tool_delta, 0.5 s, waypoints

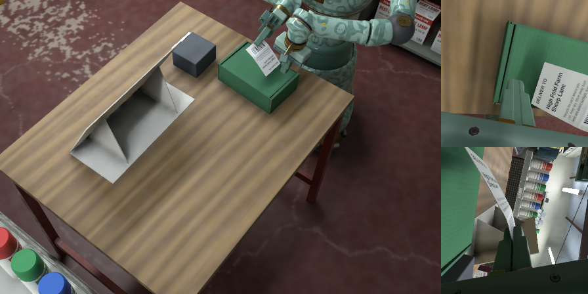R 130 1285 1261, -56 14 -82, 28 -90 -34, 0. L 218 1308 1165, -13 99 3, -74 -12 66, 0. Base. Camera 1459, 0 84 55, 100 -1 0

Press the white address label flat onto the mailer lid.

R511454505499500504499 L498533513 B500500500
